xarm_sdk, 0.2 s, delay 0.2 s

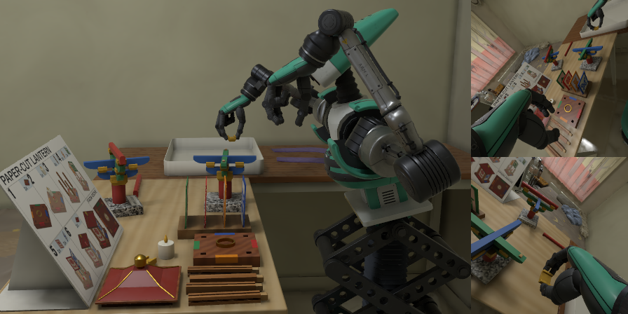R 439 -218 193, 0 0 -100, 100 9 0, 21, tips 15 28 124, 24 63 125, 6 65 125, -10 43 56, -22 42 51. L 300 372 335, 0 0 -100, -87 50 0, 30, tips 15 -24 124, 23 -69 126, 6 -69 125, -10 -40 66, -21 -39 60. Base. Camera 392 1473 498, 2 -98 -22, -100 -2 0
right.set_servo_cartesian([438.6, -217.6, 193.5, 179.7, 0.1, 95.0])
right.set_gripper_position(188)
right.move_thumb(15.1, 27.8, 124.3)
right.move_index(24.0, 63.4, 125.5)
right.move_middle(5.8, 64.7, 125.1)
right.move_ring(-10.4, 42.8, 55.7)
right.move_little(-22.1, 42.0, 50.8)
left.set_servo_cartesian([299.8, 371.7, 335.5, 179.9, -0.4, -119.8])
left.set_gripper_position(265)
left.move_thumb(15.0, -24.1, 124.5)
left.move_index(23.5, -69.2, 125.7)
left.move_middle(5.9, -68.9, 125.0)
left.move_ring(-10.0, -40.3, 65.8)
left.move_little(-21.4, -39.1, 59.5)
base.move(0.0, 0.0, 0.0)

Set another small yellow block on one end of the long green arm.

right.set_servo_cartesian([455.0, -145.8, 202.9, 179.7, 0.2, 89.8])
right.set_gripper_position(59)
right.move_thumb(16.1, 41.2, 121.1)
right.move_index(22.9, 56.0, 123.4)
right.move_middle(6.2, 58.5, 123.2)
right.move_ring(-10.6, 43.1, 55.7)
right.move_little(-21.4, 41.2, 51.4)
left.set_servo_cartesian([300.0, 371.9, 335.3, 179.9, -0.3, -119.8])
left.set_gripper_position(263)
left.move_thumb(15.0, -24.3, 124.5)
left.move_ring(-10.3, -39.8, 65.0)
left.move_little(-21.1, -39.2, 59.2)
base.move(0.1, 0.0, 0.0)
